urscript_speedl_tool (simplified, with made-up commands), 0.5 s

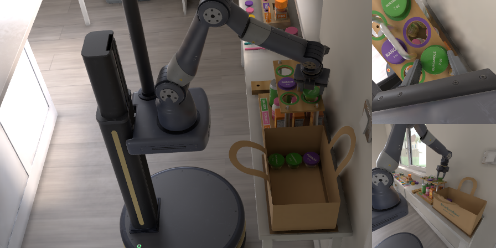R 308 1236 1322, 11 94 32, 93 1 -36, 57. Base. Camera 1468, -8 72 69, 99 11 0

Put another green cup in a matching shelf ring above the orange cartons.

speedl(in_tool([-0.013, 0.000, 0.039, 0.00, 0.00, 0.00]), a=5)
rq_move(126)
set_base([0.000, 0.000, 0.000])
